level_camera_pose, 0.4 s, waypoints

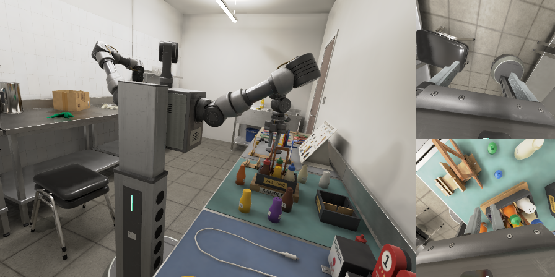R 366 280 1016, 0 100 -1, 76 -1 -65, 22. L -504 226 1524, 0 100 0, 93 0 -37, 110. Base. Camera 462, 3 27 96, 99 -10 0
R592570504500600499576499435022 L374556631500600500593500463110 B500500500

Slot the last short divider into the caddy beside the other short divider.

R586587534500600500593500464022
